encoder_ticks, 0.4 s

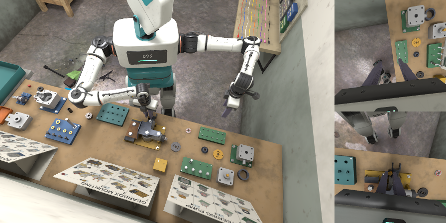R joints 82 21 -88 117 81 -90 -62, 339 -19 81, 3 6 -100, 38 92 6, 18. L joints 119 75 -104 106 101 -101 101, 401 400 213, -1 0 -100, 94 -34 -1, 60. Torso joints 392. Base. Camera 853 30 1090, -47 6 -88, 8 100 2
2980,2287,1051,3382,2973,1026,1346,18,3397,2898,864,3250,3198,895,3199,60,392,0,0,2048

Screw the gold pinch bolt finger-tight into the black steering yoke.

2995,2287,1028,3377,2979,1049,768,18,3397,2898,864,3250,3198,895,3198,60,392,0,0,2048
